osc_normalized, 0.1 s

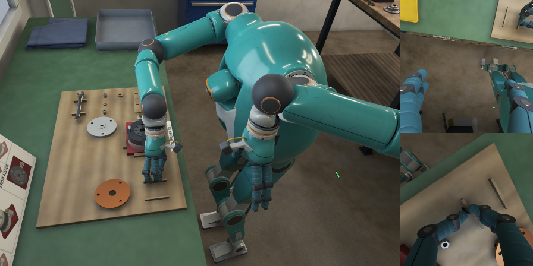R 399 167 33, 2 26 -97, 58 78 22, 11, tips 0 -7 144, 12 12 147, -12 31 147. L 233 399 265, 1 0 -100, 0 -100 0, 126, tips 0 75 145, 12 -74 147, -12 -74 147. Base. Camera 498 779 822, -25 -67 -69, -96 28 7

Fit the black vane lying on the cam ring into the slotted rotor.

[-0.001, -0.007, 0.000, 0.000, 0.000, 0.000, 0.82, 0.000, 0.000, 0.000, 0.000, 0.000, 0.000, 0.000, 0.000, 0.000, 0.000, 0.000, 0.000, 0.000, 0.000, 0.000, -1.00, 0.000, 0.000, 0.000, 0.000, 0.000, 0.000, 0.000, 0.000, 0.000, 0.000, 0.000, 0.000]
